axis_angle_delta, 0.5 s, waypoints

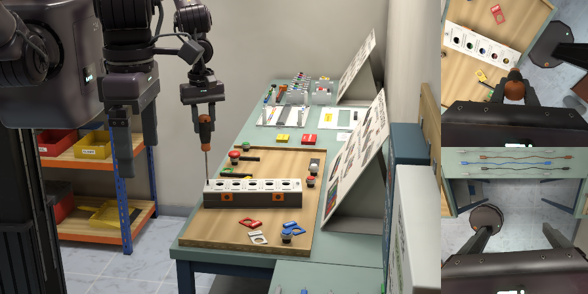R 379 -483 428, 0 0 -100, 0 -100 0, 110. L 344 203 230, 1 -1 -100, -93 -37 -1, 31. Base. Camera 612 -1199 711, -15 92 -35, 99 14 -4

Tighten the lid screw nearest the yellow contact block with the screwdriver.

right position: 0.1 0.0 0.0; rotation: -0.94 0.00 -0.33 0.1
left position: 0.1 0.0 -1.4; rotation: 0.01 0.03 -1.00 10.6; gripper: 2.2
base: 0.0 0.1 0.0
